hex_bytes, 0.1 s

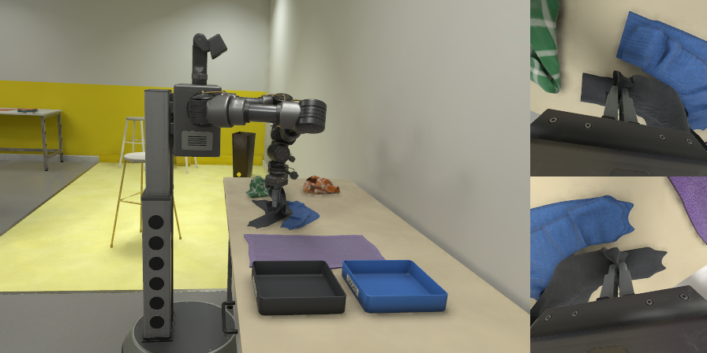R 65 485 1668, 0 100 0, -47 0 -88, 5. L 77 486 1914, 0 100 0, 46 0 -89, 5. Base. Camera 1385, 1 22 98, 100 -5 0

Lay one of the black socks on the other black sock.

7B283A858800800800F0A7A27D285C800800800F1C800800800
